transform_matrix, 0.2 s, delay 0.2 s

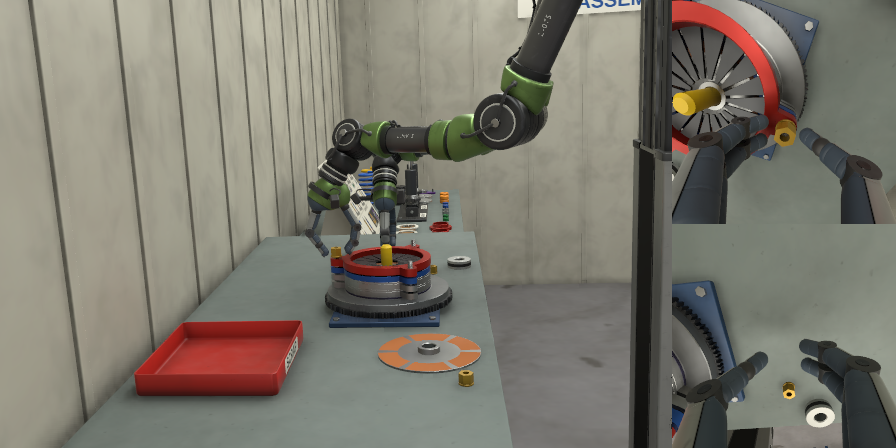R 487 -237 78, 0 0 -100, 1 -100 0, 34, tips 0 -26 146, 12 25 146, -12 26 146. L 575 6 129, -8 -2 -100, 97 22 -8, 34, tips 0 26 145, 12 -25 147, -12 -25 147. Base. Camera 320 1612 519, 15 -97 -20, -99 -14 -6
right matrix: 1.000 0.009 0.002 0.487 0.009 -1.000 0.001 -0.237 0.002 -0.001 -1.000 0.078; gripper: 0.034; thumb: 0.000 -0.026 0.146; index: 0.012 0.025 0.146; middle: -0.012 0.026 0.146
left matrix: -0.223 0.972 -0.079 0.575 0.975 0.223 -0.017 0.006 0.001 -0.081 -0.997 0.129; gripper: 0.034; thumb: 0.000 0.026 0.145; index: 0.012 -0.025 0.147; middle: -0.012 -0.025 0.147
base: 0.000 0.000 0.000

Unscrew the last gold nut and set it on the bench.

right matrix: 1.000 0.009 0.002 0.488 0.009 -1.000 0.001 -0.237 0.002 -0.001 -1.000 0.078; thumb: 0.000 -0.027 0.146; middle: -0.012 0.025 0.146
left matrix: -0.111 0.992 -0.064 0.578 0.994 0.111 -0.007 0.006 0.000 -0.064 -0.998 0.129
